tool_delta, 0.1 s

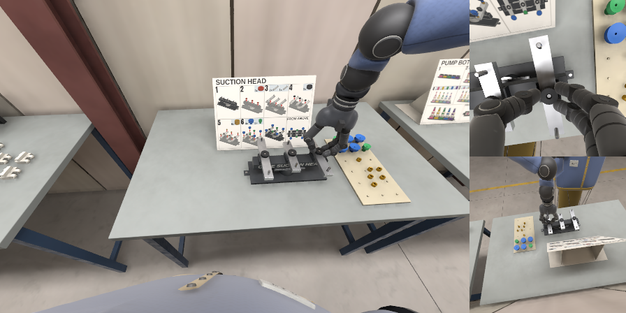R 304 451 427, 0 100 0, 99 0 -17, 20, tips 0 -22 177, 15 20 179, -15 20 178. Base. Camera 577, 0 76 66, 100 0 0

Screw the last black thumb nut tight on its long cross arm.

R501500500500501546483t500520491i500484493m500485494 B500500500
